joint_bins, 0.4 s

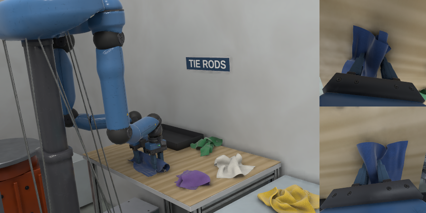R joints -29 -7 96 0 -89 -60, 352 -66 878, 0 -1 -100, -100 2 0, 27. L joints -29 -10 98 -2 -83 -62, 358 73 876, 10 -1 -99, 99 -2 10, 47. Torso joints 845. Base. Camera -632 -1452 1544, 58 78 -22, 79 -61 -9

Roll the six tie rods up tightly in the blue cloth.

128 128 128 128 128 128 56 126 126 131 128 127 130 149 128 128 128 128
